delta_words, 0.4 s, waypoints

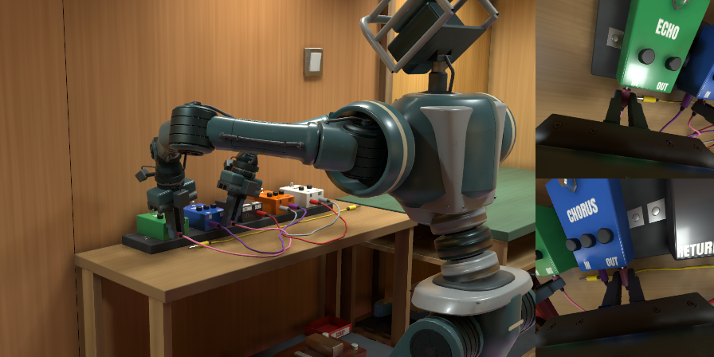R -95 416 1687, -28 95 -13, 67 29 68, 12. L -214 415 1565, 6 98 20, 69 -19 70, 12. Base. Camera 465, 0 18 98, 100 -1 0

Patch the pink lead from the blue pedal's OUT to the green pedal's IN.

R left 16 away 16 tipaway 0 close 12 L left 16 up 1 away 17 tipaway 1 tipleft 1 close 12 B500500500
